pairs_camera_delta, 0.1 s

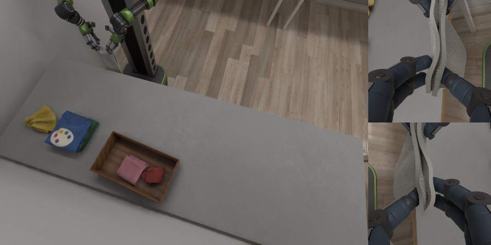R -571 -494 1125, 38 80 47, -23 57 -79, 3, tips 0 -13 148, 12 7 148, -12 8 148. L -481 -469 1116, -65 52 56, 23 -57 79, 2, tips 0 13 147, 12 -6 147, -12 -8 147. Base. Camera 1835, 1 -34 -94

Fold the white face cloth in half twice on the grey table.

R: position x=+0 y=+8 z=+20 rotation rx=+4.3 ry=+1.2 rz=-0.4 grip=-3 thumb thumb_x=+0 thumb_y=+12 thumb_z=-5 index index_x=+0 index_y=-9 index_z=-4 middle middle_x=+0 middle_y=-8 middle_z=-3 | L: position x=+0 y=+8 z=+19 rotation rx=+4.3 ry=+1.2 rz=-0.4 grip=-2 thumb thumb_x=+0 thumb_y=-10 thumb_z=-4 index index_x=+0 index_y=+6 index_z=-3 middle middle_x=+0 middle_y=+7 middle_z=-3 | base forward=+0 left=+0 turn_left=+0.0
